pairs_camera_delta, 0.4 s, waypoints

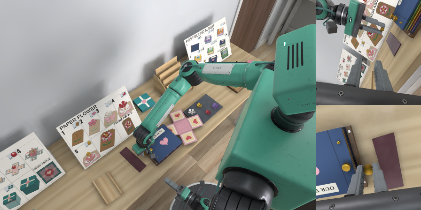R -75 259 1272, -2 58 82, -76 52 -38, 17. L 46 373 1150, -79 -49 38, 10 50 86, 23. Base. Camera 2068, 1 -59 -81

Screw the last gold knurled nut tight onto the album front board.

R: position x=+36 y=-2 z=-7 rotation rx=+0.7 ry=-25.7 rz=-36.1 grip=-17 | L: position x=+0 y=+0 z=+0 | base forward=+0 left=+0 turn_left=+0.0
